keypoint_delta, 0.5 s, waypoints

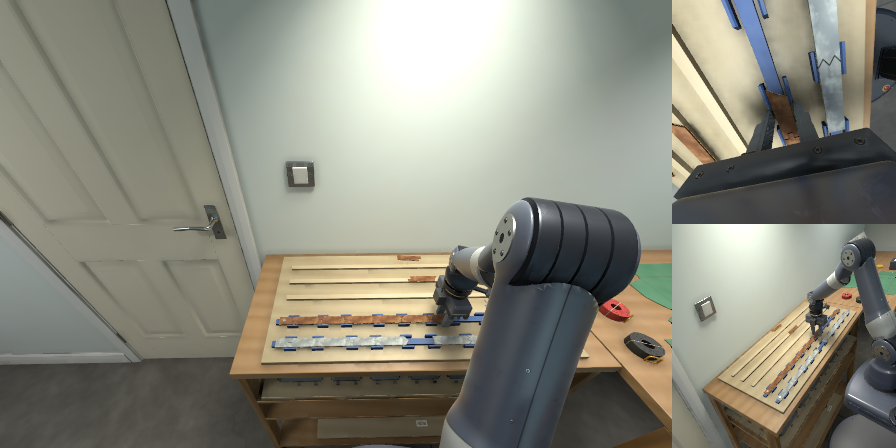R 312 641 415, -1 100 0, 1 0 -100, 31. Base. Camera 674, 0 59 81, 100 0 0

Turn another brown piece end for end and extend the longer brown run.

R499479507500500500500500500
